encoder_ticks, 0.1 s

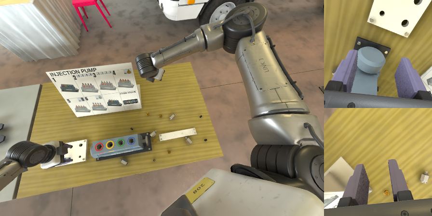R joints 97 36 -116 103 67 -86 -49, 553 -240 266, 25 -42 -87, -86 -51 0, 33. L joints 94 57 -123 105 84 -61 -54, 474 339 177, 0 0 -100, 97 -23 0, 59. Torso joints 438. Base. Camera 207 -32 782, 31 -22 -93, -57 -82 0
3149,2455,733,3222,2814,1069,1492,33,3113,2694,648,3245,3000,1359,1437,59,438,0,0,2048

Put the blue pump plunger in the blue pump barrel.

3141,2454,733,3219,2807,1072,1494,33,3059,2703,661,3138,3019,1394,1328,59,445,0,0,2048
